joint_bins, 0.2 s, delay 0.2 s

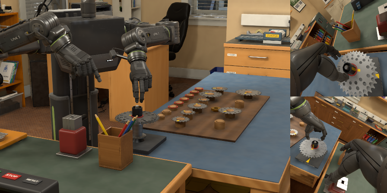R joints 91 68 -72 90 105 -72 4, 545 -316 248, -11 27 -96, 92 39 0, 60, tips 13 -10 103, 13 89 104, 5 36 62, -8 34 55, -18 33 50. L joints 95 -3 -90 66 68 -66 49, 590 -152 168, 0 0 -100, -90 43 0, 51, tips 13 -7 105, 20 -71 106, 5 -71 105, -8 -34 55, -18 -33 50. Torso joints 707. Base. Camera 1747 -1022 557, -76 59 -26, 62 79 -1

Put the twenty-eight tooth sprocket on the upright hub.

128 128 128 128 128 128 128 190 128 128 128 128 128 128 128 128 128 128 128 128 128 128 128 128 128 128 129 128 128 129 166 128 128 128 128 128 128 128 128 128 128 128 128 128 128 128 128 128 128 128
